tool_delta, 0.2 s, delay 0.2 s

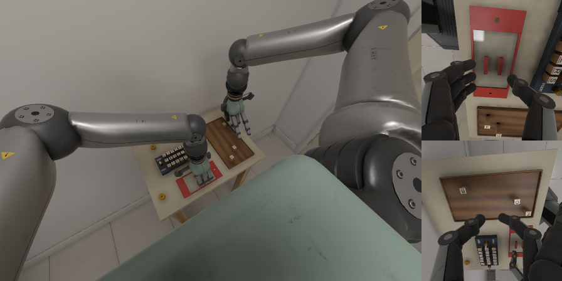R 92 546 475, 0 100 1, 53 1 -85, 21, tips 0 -20 145, 23 102 130, 0 19 147, -23 99 133. L -47 639 259, 0 100 -1, -52 1 86, 52, tips 0 35 145, 23 -34 147, 0 -34 147, -23 -34 147. Base. Head -31 56. Camera 1499, 0 83 56, 100 0 0

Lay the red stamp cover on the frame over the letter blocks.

R501500500500500500499t500500500i500501500m500500500r500504496 L500499507500500500499t500499500i500500500m500500500r500500500 B500500500
